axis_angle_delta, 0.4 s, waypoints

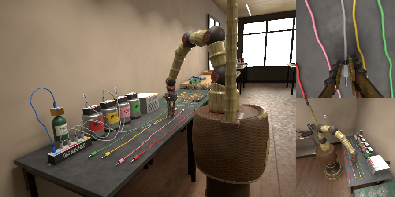R 501 -355 782, 1 0 -100, 98 -19 1, 16. Base. Camera -141 1105 1265, 50 -84 -21, -87 -50 -6

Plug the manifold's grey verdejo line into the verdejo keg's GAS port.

position: 1.8 2.0 10.3; rotation: 0.61 -0.61 -0.50 20.6; gripper: 0.0
